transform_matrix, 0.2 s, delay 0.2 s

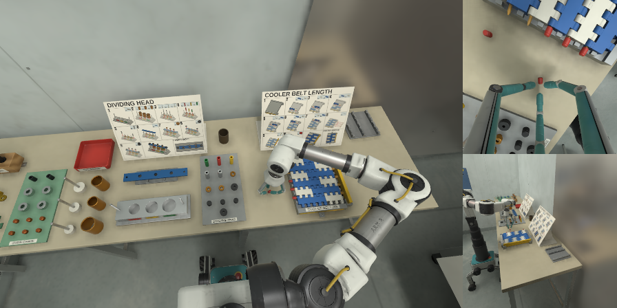R 406 -213 37, 1 0 -100, -100 7 -1, 21, tips 0 -18 199, 15 8 200, -15 8 199. Base. Head -6 60. Camera 67 -16 996, 49 -5 -87, -10 -99 0
matrix: -0.070 -0.997 0.007 0.406 -0.998 0.070 0.001 -0.213 -0.002 -0.007 -1.000 0.037; gripper: 0.021; thumb: 0.000 -0.018 0.199; index: 0.015 0.008 0.200; middle: -0.015 0.008 0.199
base: 0.000 0.000 0.000
head: -0.100 1.050

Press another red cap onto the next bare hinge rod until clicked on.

matrix: -0.098 -0.995 -0.003 0.406 -0.995 0.098 -0.005 -0.214 0.005 0.003 -1.000 0.023; gripper: 0.022; index: 0.014 0.009 0.200
